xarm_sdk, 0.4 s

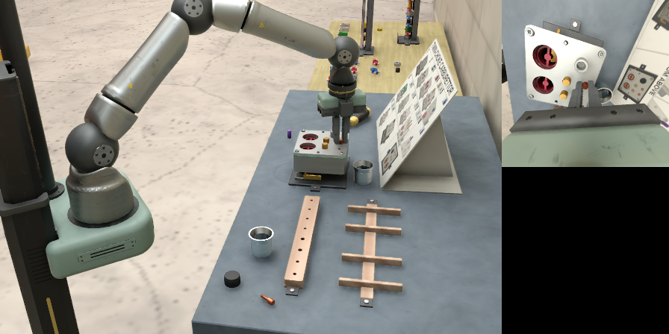R 633 -104 101, 0 -1 -100, 96 -29 0, 10. Base. Camera -150 -1234 746, 37 80 -47, 90 -44 -4
arm.set_servo_cartesian([633.0, -104.3, 101.4, 179.8, 0.3, 73.1])
arm.set_gripper_position(78)
base.move(0.0, 0.0, 0.0)

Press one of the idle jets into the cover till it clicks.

arm.set_servo_cartesian([633.1, -104.3, 95.3, 180.0, 0.3, 73.1])
arm.set_gripper_position(1)
base.move(-0.1, -0.1, 0.0)
